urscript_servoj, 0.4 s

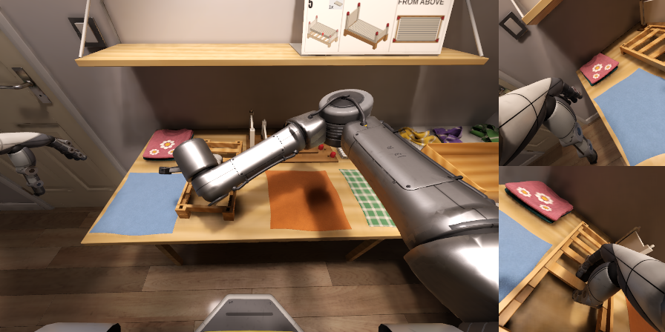R joints 91 19 -89 119 52 -95 122, 508 133 828, -1 0 -100, 100 -3 -1, 26, tips 15 30 134, 25 71 136, 7 72 135, -12 71 131. L joints -12 74 38 137 76 -88 34, 432 496 960, 0 0 -100, -100 0 0, 104, tips 9 10 133, 25 -112 135, 6 -113 135, -11 -113 131. Torso joints 581. Base. Head 0 45. Camera 135 3 1282, 70 0 -71, 0 -100 0
servoj([1.5861, 0.3293, -1.5530, 2.0705, 0.9075, -1.6498, 2.1355]) # right
rq_move(192) # right
set_thumb([0.015, 0.030, 0.134]) # right
set_index([0.025, 0.071, 0.136]) # right
set_middle([0.007, 0.072, 0.135]) # right
set_ring([-0.012, 0.071, 0.131]) # right
servoj([-0.2180, 1.2969, 0.6653, 2.3972, 1.3328, -1.5385, 0.5893]) # left
rq_move(0) # left
set_thumb([0.009, 0.010, 0.133]) # left
set_index([0.025, -0.112, 0.135]) # left
set_middle([0.006, -0.113, 0.135]) # left
set_ring([-0.011, -0.113, 0.131]) # left
set_torso([0.581])
set_base([0.000, 0.000, 0.0000])
set_head([0.0014, 0.7856])

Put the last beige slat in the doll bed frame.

servoj([1.5915, 0.3327, -1.5444, 2.0729, 0.9161, -1.6535, 2.1316]) # right
set_index([0.025, 0.072, 0.136]) # right
set_base([0.000, 0.000, 0.0003])
